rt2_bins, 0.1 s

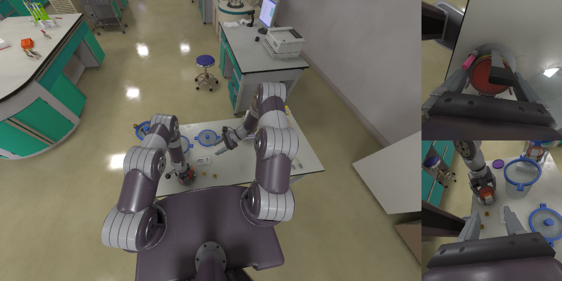R 405 -108 237, -7 76 -65, 100 9 0, 52. L 350 104 48, 0 0 -100, 95 31 0, 94. Base. Camera 12 -12 969, 52 -9 -85, -16 -99 0

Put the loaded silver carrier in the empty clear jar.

0 128 128 128 128 128 128 115 128 128 131 128 128 128 0 128 128 128
